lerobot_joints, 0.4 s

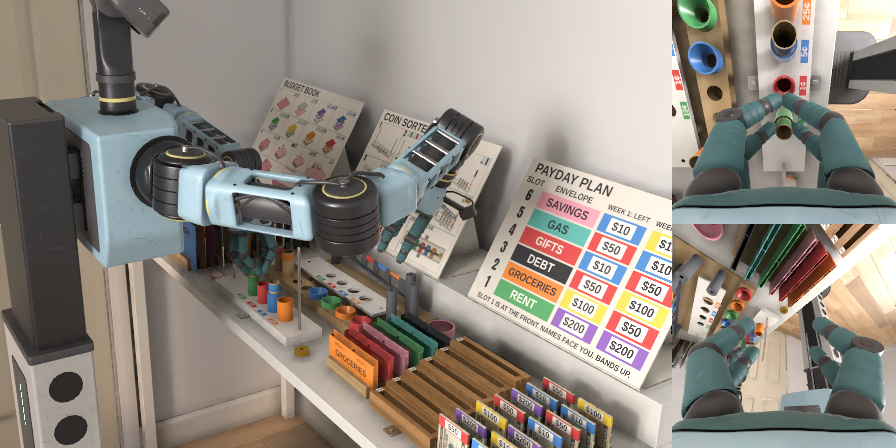R joints 85 64 -74 91 -67 106 -8, 437 -293 251, -27 32 -91, -77 -64 0, 60, tips 19 -38 131, 19 38 131, -19 38 131, -19 -38 131. L joints 86 52 -107 128 -101 61 -103, 351 94 85, 1 -26 -97, -100 1 -1, 0, tips 19 5 131, 19 -9 131, -19 -16 131, -19 16 131. Torso joints 711. Base. Camera -395 -1441 788, 49 80 -34, 85 -52 0
{"right_j1.pos": 84.7, "right_j2.pos": 64.0, "right_j3.pos": -74.0, "right_j4.pos": 90.8, "right_j5.pos": -67.0, "right_j6.pos": 106.0, "right_j7.pos": -7.6, "right_grip.pos": 53, "right_thumb_x.pos": 18.7, "right_thumb_y.pos": -38.2, "right_thumb_z.pos": 131.4, "right_index_x.pos": 18.6, "right_index_y.pos": 37.7, "right_index_z.pos": 131.0, "right_middle_x.pos": -18.6, "right_middle_y.pos": 37.5, "right_middle_z.pos": 130.8, "right_ring_x.pos": -18.6, "right_ring_y.pos": -37.6, "right_ring_z.pos": 130.9, "left_j1.pos": 86.1, "left_j2.pos": 51.7, "left_j3.pos": -106.7, "left_j4.pos": 127.9, "left_j5.pos": -101.4, "left_j6.pos": 61.1, "left_j7.pos": -103.1, "left_grip.pos": 0, "left_thumb_x.pos": 18.5, "left_thumb_y.pos": 4.5, "left_thumb_z.pos": 130.7, "left_index_x.pos": 18.6, "left_index_y.pos": -8.6, "left_index_z.pos": 130.7, "left_middle_x.pos": -18.6, "left_middle_y.pos": -15.8, "left_middle_z.pos": 131.0, "left_ring_x.pos": -18.6, "left_ring_y.pos": 16.0, "left_ring_z.pos": 131.0, "t1.pos": 711.5, "forward.pos": 0.0, "left.pos": 0.0, "turn_left.pos": 0.0}

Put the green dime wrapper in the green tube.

{"right_j1.pos": 84.7, "right_j2.pos": 63.9, "right_j3.pos": -74.0, "right_j4.pos": 90.8, "right_j5.pos": -67.0, "right_j6.pos": 106.0, "right_j7.pos": -7.6, "right_grip.pos": 54, "right_thumb_x.pos": 18.7, "right_thumb_y.pos": -38.7, "right_thumb_z.pos": 131.1, "right_index_x.pos": 18.6, "right_index_y.pos": 37.7, "right_index_z.pos": 131.0, "right_middle_x.pos": -18.6, "right_middle_y.pos": 37.6, "right_middle_z.pos": 130.7, "right_ring_x.pos": -18.6, "right_ring_y.pos": -38.4, "right_ring_z.pos": 130.7, "left_j1.pos": 86.1, "left_j2.pos": 51.7, "left_j3.pos": -106.7, "left_j4.pos": 127.8, "left_j5.pos": -101.4, "left_j6.pos": 61.1, "left_j7.pos": -103.1, "left_grip.pos": 24, "left_thumb_x.pos": 18.5, "left_thumb_y.pos": 22.5, "left_thumb_z.pos": 131.4, "left_index_x.pos": 18.6, "left_index_y.pos": -22.2, "left_index_z.pos": 131.4, "left_middle_x.pos": -18.6, "left_middle_y.pos": -21.3, "left_middle_z.pos": 131.0, "left_ring_x.pos": -18.6, "left_ring_y.pos": 21.3, "left_ring_z.pos": 131.0, "t1.pos": 711.4, "forward.pos": 0.0, "left.pos": 0.1, "turn_left.pos": 0.0}
